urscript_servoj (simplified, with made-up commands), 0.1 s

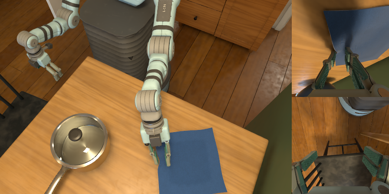R joints 33 0 79 0 -112 0, 454 -212 607, 0 0 -100, 0 100 0, 120. L joints 67 21 40 -9 -82 12, 602 484 777, 33 40 -85, -54 82 18, 26. Torso joints 134. Camera 786 533 1535, -42 -24 -88, -49 87 -1
right: servoj([0.5749, 0.0007, 1.3874, 0.0006, -1.9624, -0.0005])
right: rq_move(0)
left: servoj([1.1767, 0.3713, 0.6977, -0.1487, -1.4315, 0.2096])
left: rq_move(199)
set_torso([0.134])

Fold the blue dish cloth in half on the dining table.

right: servoj([0.5740, 0.0013, 1.3887, 0.0009, -1.9627, -0.0002])
left: servoj([1.1814, 0.3750, 0.7084, -0.1467, -1.4456, 0.2035])
left: rq_move(213)
